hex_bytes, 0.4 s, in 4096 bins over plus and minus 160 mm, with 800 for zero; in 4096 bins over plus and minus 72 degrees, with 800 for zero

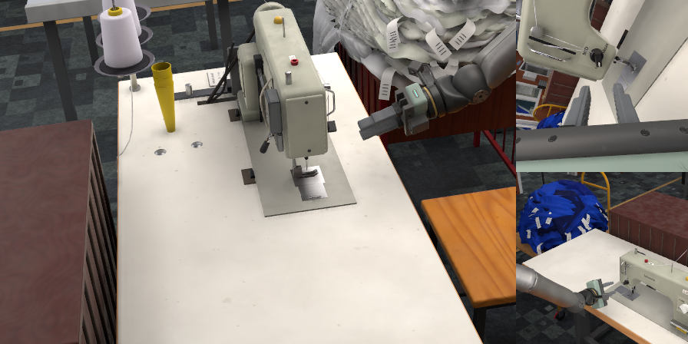R 139 860 1443, -95 26 -19, 12 84 52, 29. Camera 961, -4 55 84, 100 8 0

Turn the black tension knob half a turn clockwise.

90583B8CC90D909805BC7
